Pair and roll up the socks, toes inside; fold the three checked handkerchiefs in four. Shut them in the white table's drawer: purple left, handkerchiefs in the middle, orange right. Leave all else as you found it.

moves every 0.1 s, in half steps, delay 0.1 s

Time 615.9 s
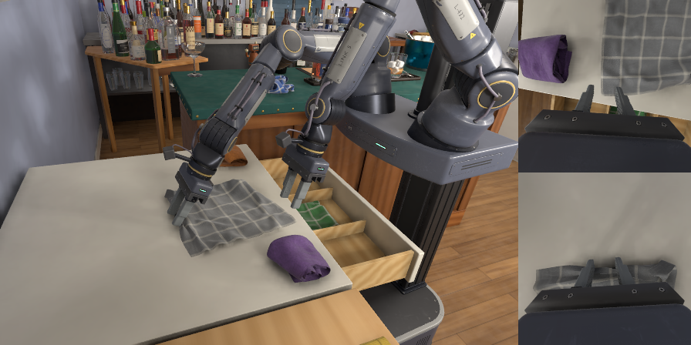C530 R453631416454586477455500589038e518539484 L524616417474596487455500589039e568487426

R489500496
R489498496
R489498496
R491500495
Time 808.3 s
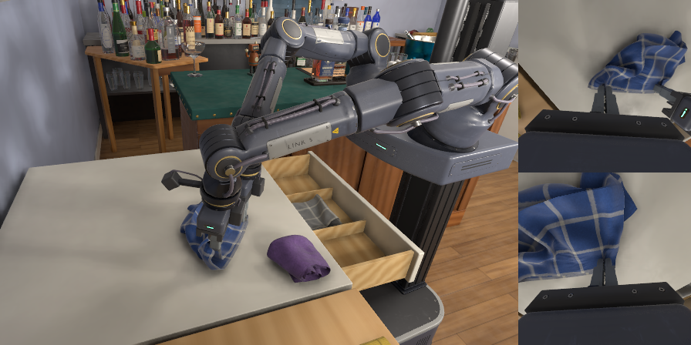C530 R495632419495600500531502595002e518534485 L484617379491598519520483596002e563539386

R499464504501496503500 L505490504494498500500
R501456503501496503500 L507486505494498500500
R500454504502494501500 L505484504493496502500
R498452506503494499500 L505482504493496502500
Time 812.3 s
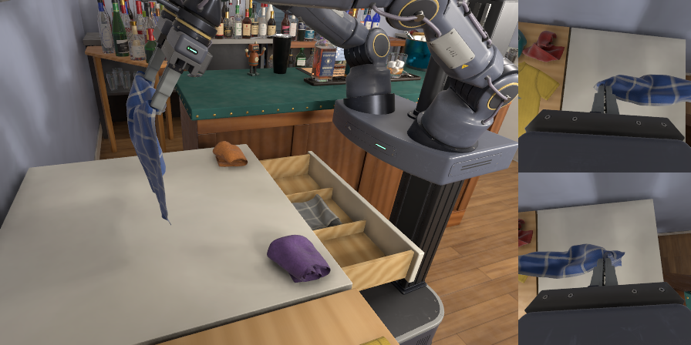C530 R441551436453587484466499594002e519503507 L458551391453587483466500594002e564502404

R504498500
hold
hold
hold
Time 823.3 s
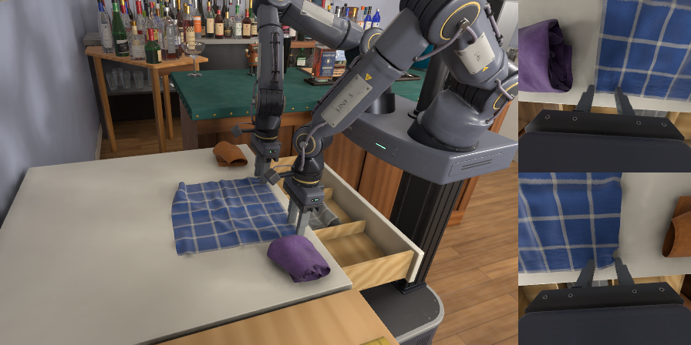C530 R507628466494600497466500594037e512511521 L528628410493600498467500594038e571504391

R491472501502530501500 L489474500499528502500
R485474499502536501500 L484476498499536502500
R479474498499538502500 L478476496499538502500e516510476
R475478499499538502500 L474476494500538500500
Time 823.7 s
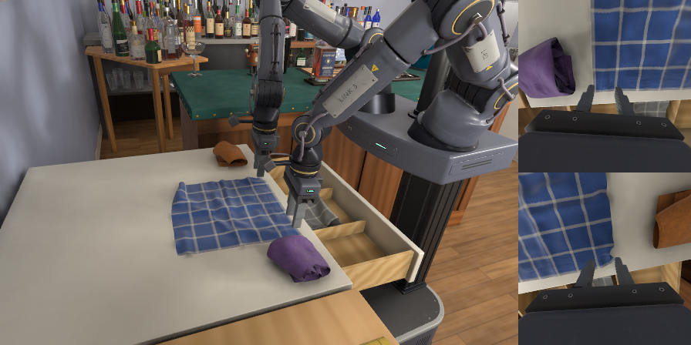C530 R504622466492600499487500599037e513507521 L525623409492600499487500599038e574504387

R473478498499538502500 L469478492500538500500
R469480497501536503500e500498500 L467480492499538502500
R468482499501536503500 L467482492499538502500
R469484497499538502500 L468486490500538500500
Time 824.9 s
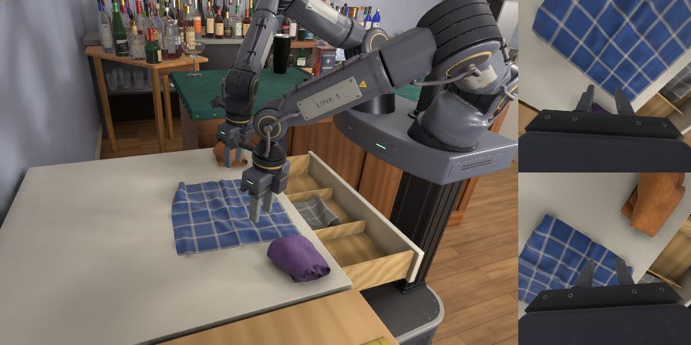C530 R485616464492599508566499575037e513508515 L505617403494600506567500575038e573518381

R476504495501538503500 L476504489500536500500
R476506495502538501500 L476506489499538502500
R476508495502538501500 L476508489497538501500e484540502
R476510495501536503500 L476510491498538499500
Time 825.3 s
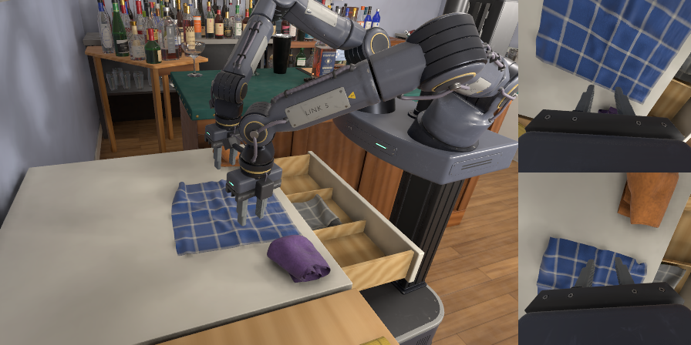C530 R480618462494599511585499553037e513512510 L499618400496600506585500553038e570524381

R478512496501536503500 L476512489500536500500
R482510495499528502500 L481510493500528500500
R488508498499520502500 L489508496500520500500
R496502500500510500500 L494504498
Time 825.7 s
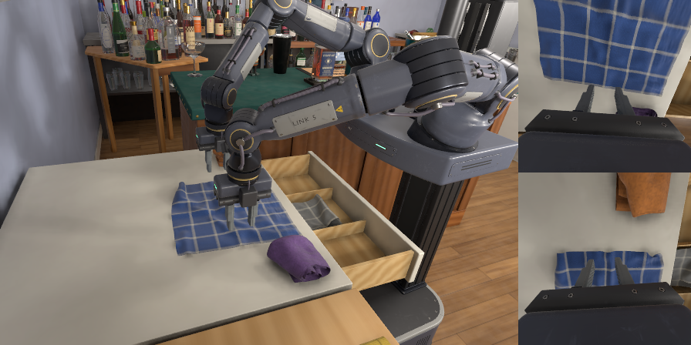C530 R475620461496599513595500532037e512516507 L495620398498600507595500532038e567531382

L500500500499504502500
R502498501
hold
hold
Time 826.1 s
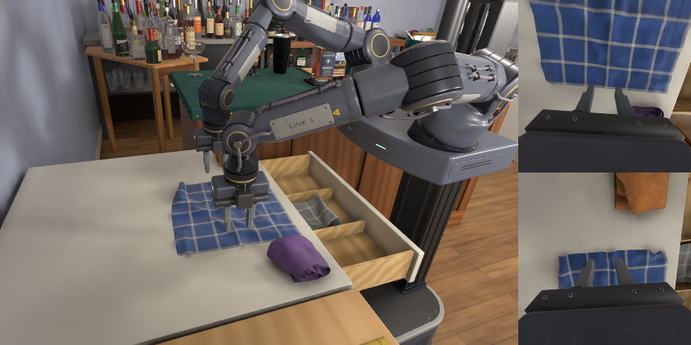C530 R475621461496599513596500529037e512516507 L494621398498600507596500528038e567531382

hold
L500498500
hold
L499498502
hold
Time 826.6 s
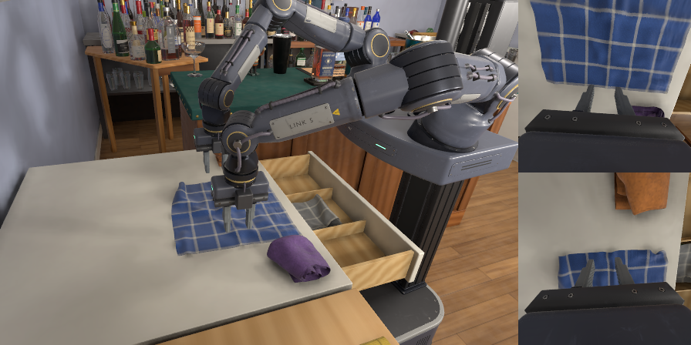C530 R475621461496599513596500529037e512516507 L494621398498600507596500529038e567531383

hold
hold
R503514499498500499500 L502514501
R503530499496500499500 L502530501
R500538500496500499500 L501538503
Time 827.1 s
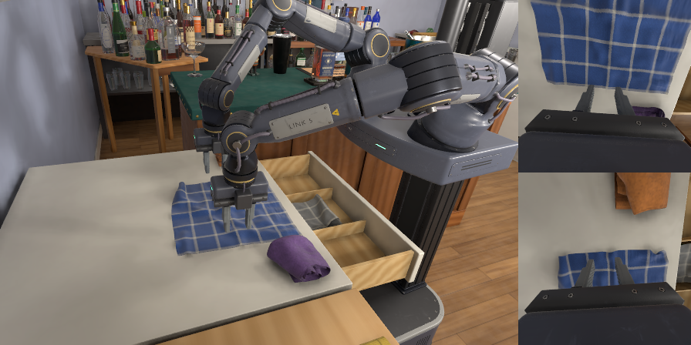C530 R475623461497599512596500529037e512519507 L494623398498600507596500529038e566533383

R501534498496500500500 L501534503
R503520499 L503520503
R504508501
hold
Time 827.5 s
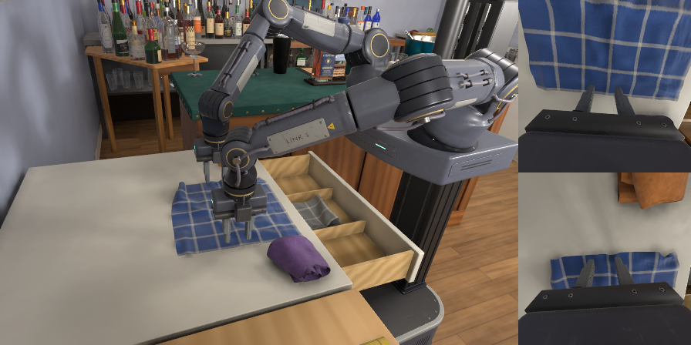C530 R475629461497599510596500529037e511522506 L494629398498600507596500529038e565536383

hold
R502504501e494514504 L500504500
R502510501e495516502 L500510500
R501514503 L502514501
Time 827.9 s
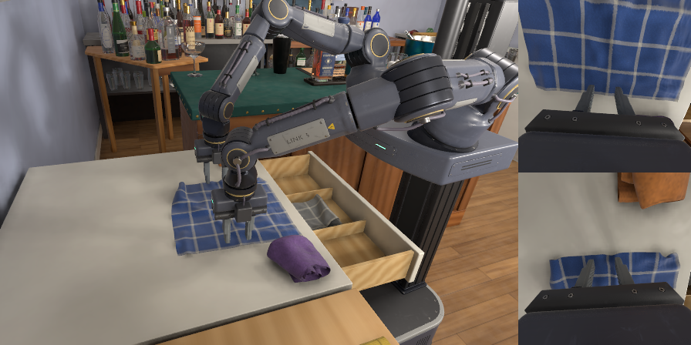C530 R475630461497599510596500529037e510523507 L494630398498600507596500529038e565537384

R502514501 L504512501
R502508501 L502506501
R502504501
hold
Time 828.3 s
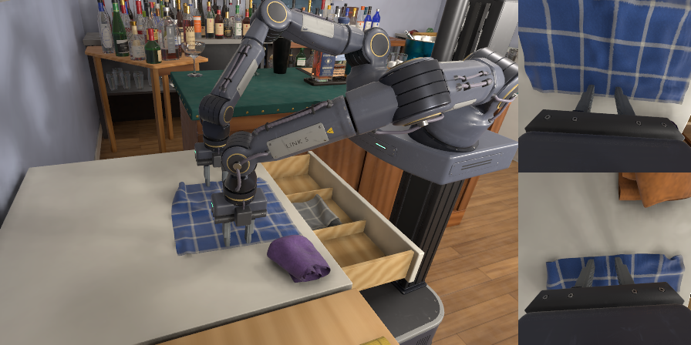C530 R475632461497599510596500529037e510524506 L494632398498600507596500529038e564538384

hold
R502504501500500500492 L502502501500500500490
L502502501500500500490
L502502501500500500490
L502502501500500500497
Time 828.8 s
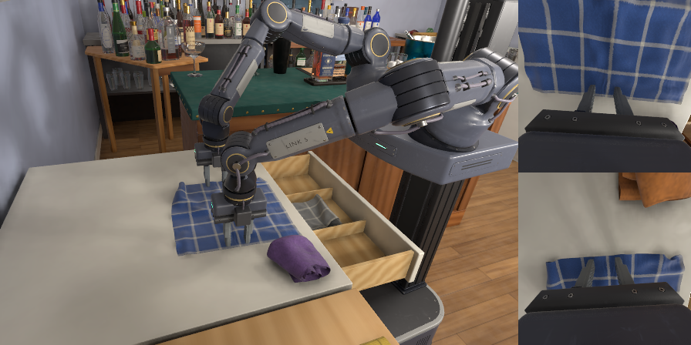C530 R475632461497599510596500529030e510524506 L494632398498600507596500529028e564538384

hold
hold
R502504501500500500494 L502502501500500500497
hold
hold
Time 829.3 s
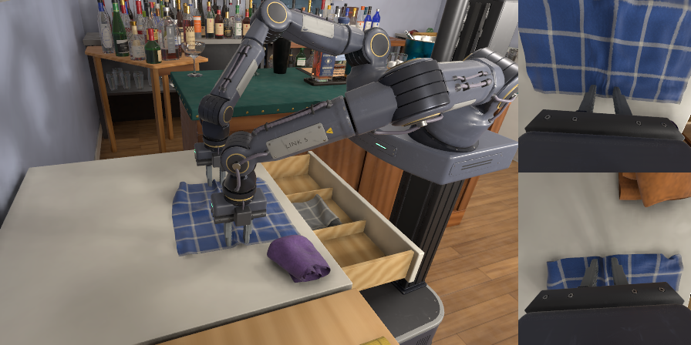C530 R475632461497599510596500529024e510524506 L494632398498600507596500529031e564538384

L504502501500500500493
hold
hold
R501504503500500500493 L502502501500500500494
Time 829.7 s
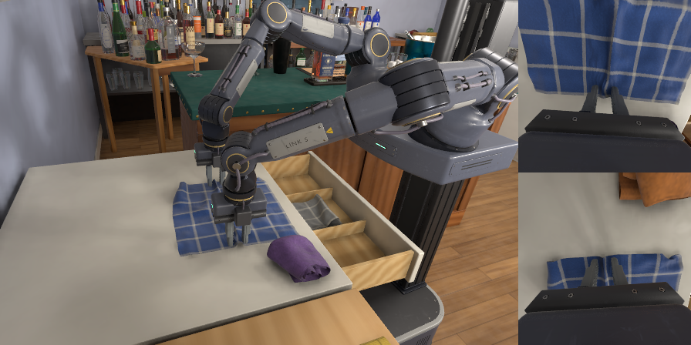C530 R474632461497599510596500529024e510524506 L494632398498600507596500529024e564538384

hold
hold
R502504501500500500504
hold
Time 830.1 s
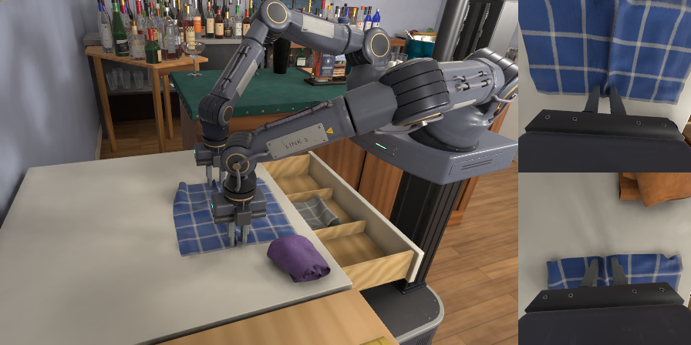C530 R474632461497599510596500529017e510525506 L494632398498600507596500528018e564538384

hold
R503504503500500500494 L502502501500500500493
hold
R503504503500500500493
hold
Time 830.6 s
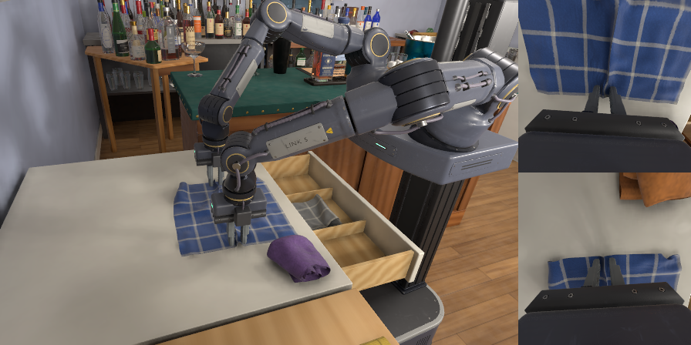C530 R474632461497599510596500529011e510524506 L494632398498600507596500528018e564538384

hold
hold
R502504501502500501497 L502502501500500500496
R502504501502500501497
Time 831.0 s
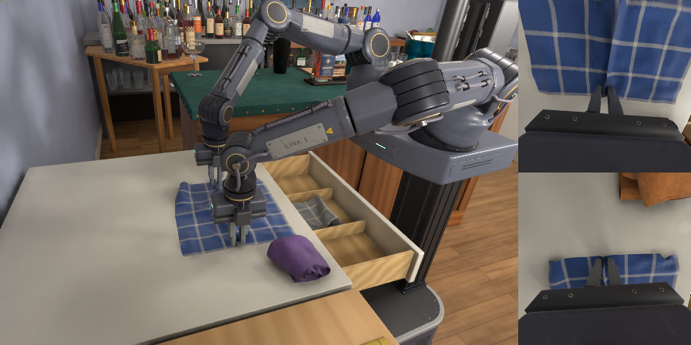C530 R474632461497599510596500529007e510524506 L494632398498600507596500528005e564538384

L504502501500500500503
R503504503500500500495 L504502501500500500495
hold
hold
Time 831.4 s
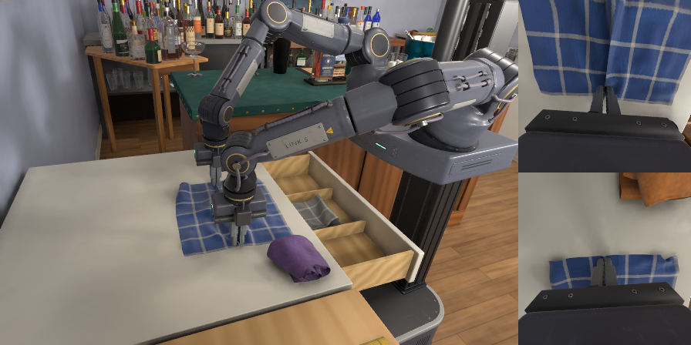C530 R474632461497599510596500529002e510524506 L494632398498600507596500528003e564538384

hold
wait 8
R503492503 L502492501
R503480503 L503480499
R501462503 L503462499
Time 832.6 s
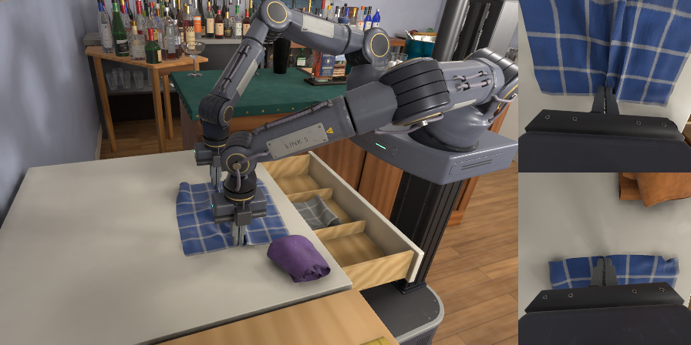C530 R474631461497599510596500529002e510523507 L494631398498600507596500528002e565536384

R504452501 L502452501
R501448503 L502448501
R501448503 L502450501500498500500
R501446503500498500500 L502446501e508480495
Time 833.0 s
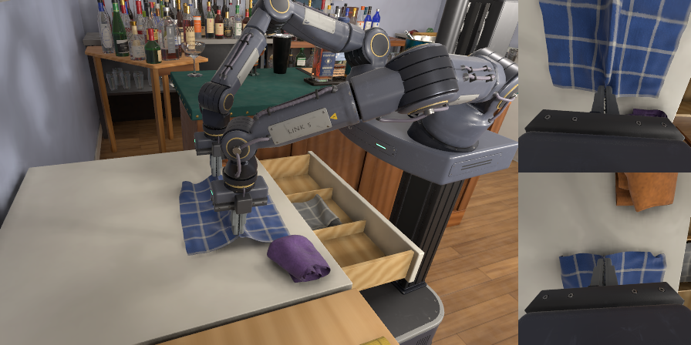C530 R474623461497599510596500529002e512517508 L494623398498600507596500529002e566531383

R502446501 L504444501500498500500e510478495
R499442502502498501500 L504442500
R499442502504496501500 L504442501502496501500
R498442499e506480507 L504442501
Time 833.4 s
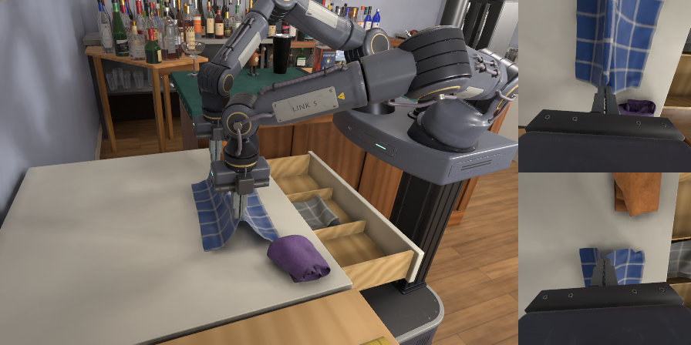C530 R474609461496599511595500531002e515509510 L494609398497600507595500530002e569523382

R498440499502498501500 L506440500500496500500
R496442500502496501500 L507440503500496500500
R494444500504492501500 L511444506502494501500
R491456495504484501500 L515456506502484501500
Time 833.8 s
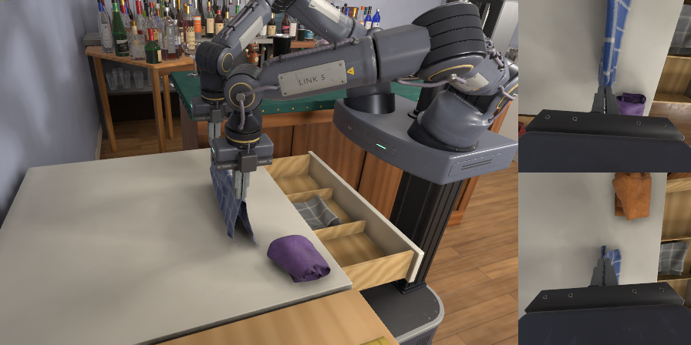C530 R473597461495599512594500534002e517503512 L495597398497600508594500533002e572515382

R487466489506476502500 L519466507502474501500
R482474485505470504500 L526474510502470501500
R478476479505468504500 L531476514502470501500
R474478473505468504500 L538478519502470501500e531472491
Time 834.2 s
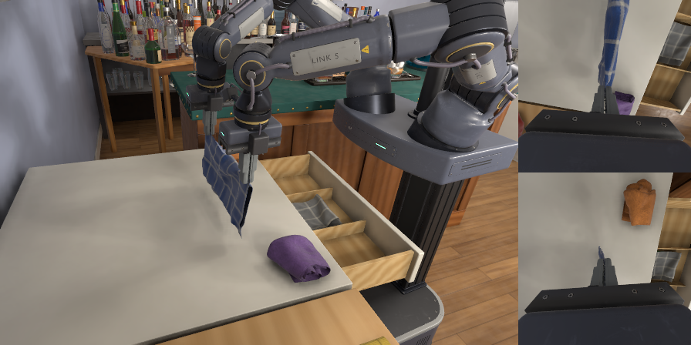C530 R469590458491598515586500551002e517503509 L499590399495600508586501550002e578508381

R471480470505470504500 L540480518502468501500
R469484469505470504500 L542484518502468501500
R472486468505470504500 L542486520502470501500
R476492467504470506500 L538490519502470501500
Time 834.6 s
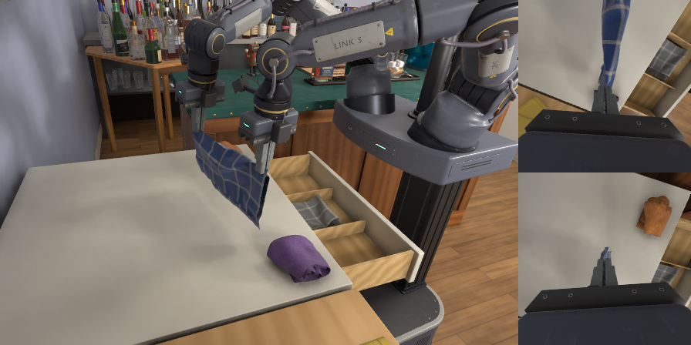C530 R463586451485598516572500569002e518508502 L508586403492599508572501569002e585500380

R480494469504468506500 L533494515502470501500
R483496466502468505500 L530498516502470501500
R486498463502470507500 L530498518501470503500
R490498458503470510500 L527498519501470503500
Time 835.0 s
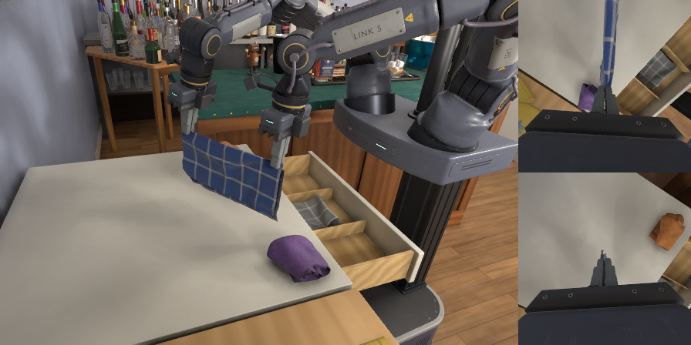C530 R458585444478597514554500584002e518512496 L515585407489599507555500584002e590494382

R491498456503470508500 L525498518501468503500
R493500452502470507500 L524498520501468503500
R495500451502470507500 L522498521501470503500
R500498449503468510500 L520498520501470503500
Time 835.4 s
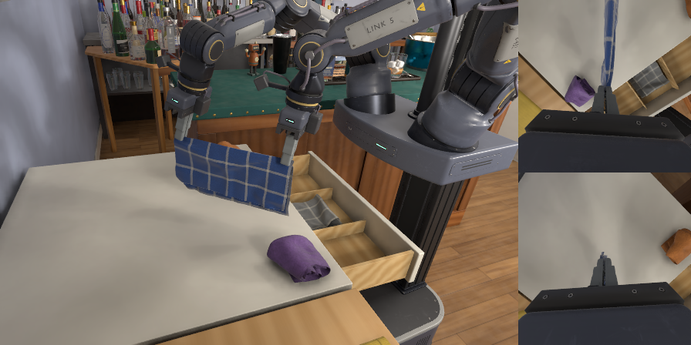C530 R456585435471595511537501593002e520515490 L519585410486599505537500593002e592490384

R501498451503470510500 L518498520501470503500
R504498450502468507500 L516498521501470503500
R505500453502470507500 L512498519501470503500e499488513
R506498451499470508500 L510500519501470503500e497490514
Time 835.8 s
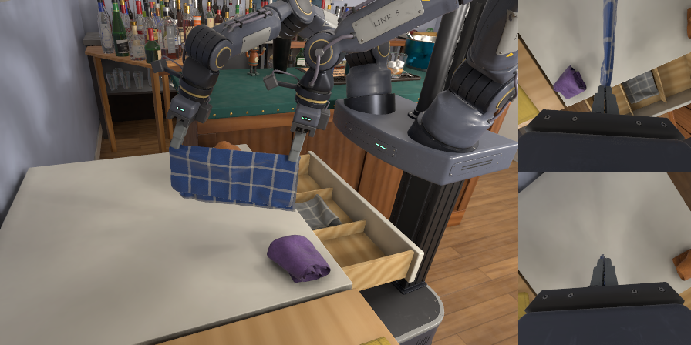C530 R456585422463593504512500599002e523519483 L523585414483599502512500599002e594484389

R508500452499470508500 L507502520499470502500e493490519
R510502452499468508500 L507502520499470502500e490490522
R512504451497468507500 L504502523499468504500e487490523
R512504451497470507500 L502504522499468504500e484492524
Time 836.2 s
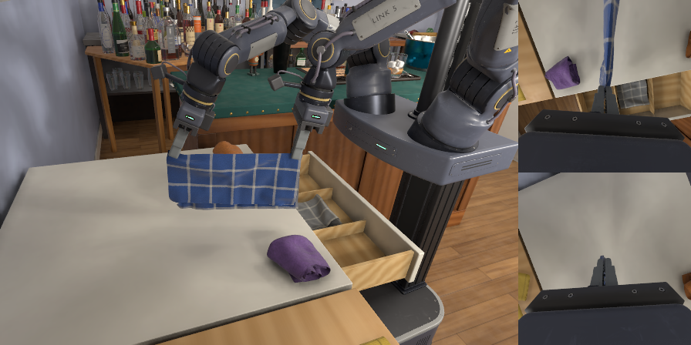C530 R458586411458591495489500599002e525521479 L525586418481598498489500599002e593482393

R514506452499470508500 L502506522499470502500
R512504462500476506500 L502504518501478503500
R510502474499484504500 L499502513499484502500
R504498489499492502500 L499500508500492500500
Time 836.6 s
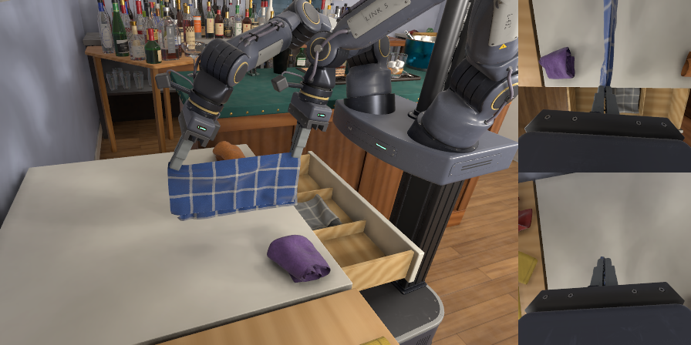C530 R460587402456589486470500595002e527524476 L524587422480598494471500596002e590480397

hold
R501498503
hold
L504498501
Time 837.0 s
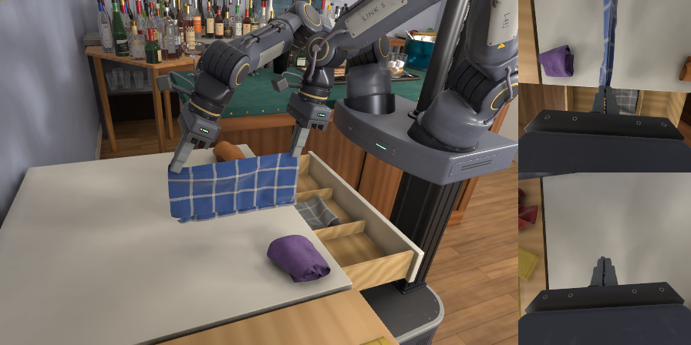C530 R460587400456588485467500595002e527524476 L524587423480598494468500595002e590481398

hold
hold
R502498505
hold
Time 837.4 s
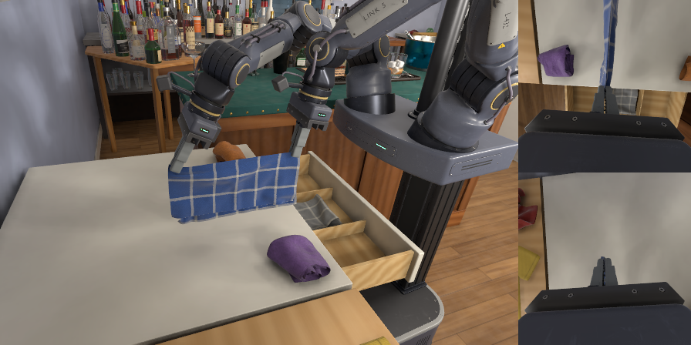C530 R460587400456588485468500595002e527524476 L524587423480598494468500595002e590481398

hold
hold
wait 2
R502506501 L502508501
R503516499 L502518501
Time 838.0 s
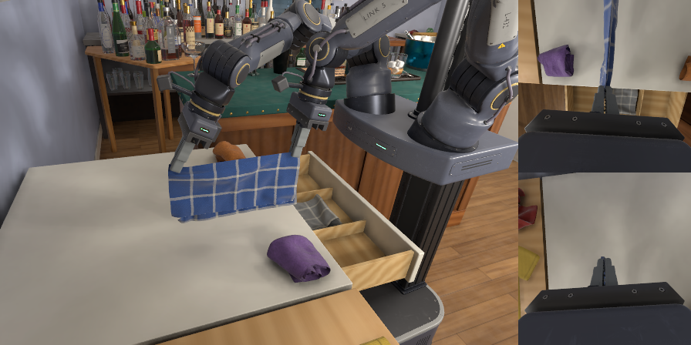C530 R461587401456588485468500595002e527524476 L524587423480598494468500595002e590481398

R501526498 L503526499
R500532500 L500530500
R500528506497498501500e486516510 L500528506498498499500
R498520512496498500500 L498522512496498499500
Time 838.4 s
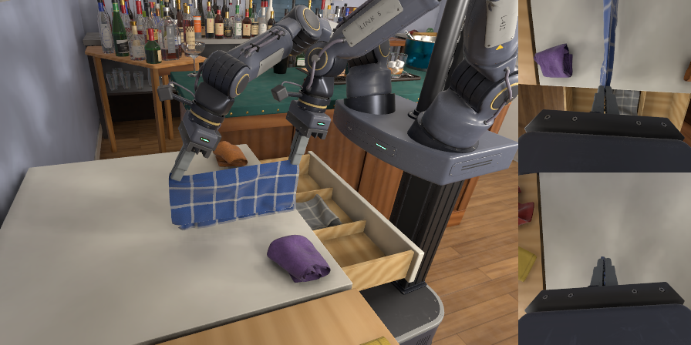C530 R460594400456588485467500595002e526527476 L524593422481598493468500595002e585483398

R495514518494498498500 L495514518494498500500
R494512521494498498500 L497512520494498500500
R495510524494496498500 L496510522494498498500
R495510524494496498500 L496510522494498498500
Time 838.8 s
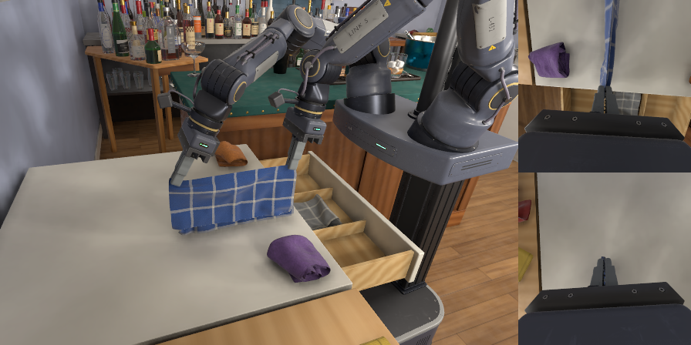C530 R459597404457588481466504594002e522525482 L523597426481598489467504594002e580484402

R494508526494496498500 L495510524493498497500
R494508526495496496500 L494508526493498497500
R492508527493496495500 L492508527493498497500
R493512525493496495500 L494512528493500497500
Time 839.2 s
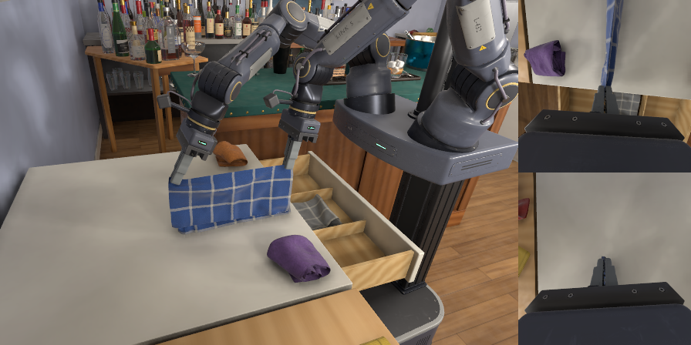C530 R458599408459588477464507593002e519524487 L522599430483597485466509594002e576486407

R492516527493496497500 L492516527493498497500
R493520529491496496500 L494520528491498496500
R493522529491496495500 L493524529491498496500
R491524529493496495500 L493526529491498496500
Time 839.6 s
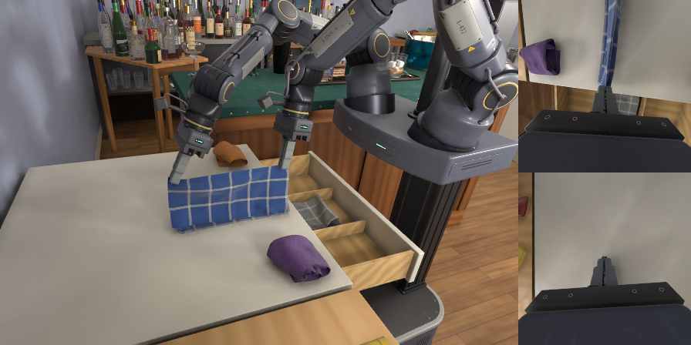C530 R456604415463588470461515591002e514524497 L520603436486597478465516592002e568490416

R492526527493496497500 L492526527491498496500
R494528526493496497500 L494526526491498495500
R494526528493496497500 L494526528493498495500e470532527
R492524527493496495500 L492526527494498498500e473532526
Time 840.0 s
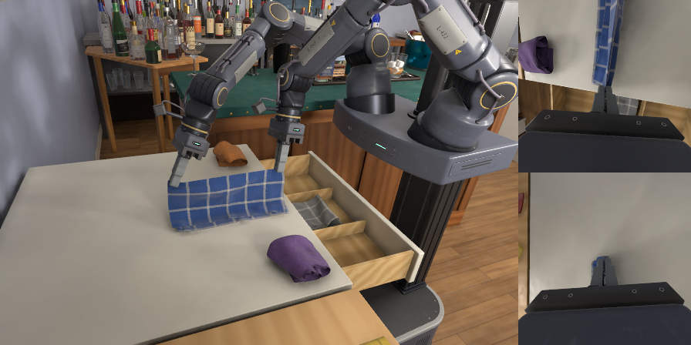C530 R454609420466587465459520589002e511526502 L518609441490595472464523591002e563494422

R492526527495496496500 L492526527494500500500e476530529
R492526527494498498500 L494524528494500500500
R494526528494498498500 L493526529494498498500
R494524528494496498500 L494526528494498498500
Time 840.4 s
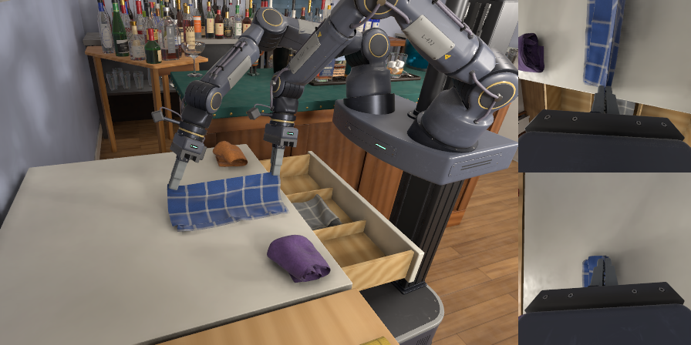C530 R451615426470586460458526587002e508531510 L515615448491594467464528589002e556502431

R494526528494496498500 L494526526494498498500
R493524525495498496500 L494524526494500498500
R493522523497498497500 L493522523496500499500
R494522521496498499500 L494522521496500499500
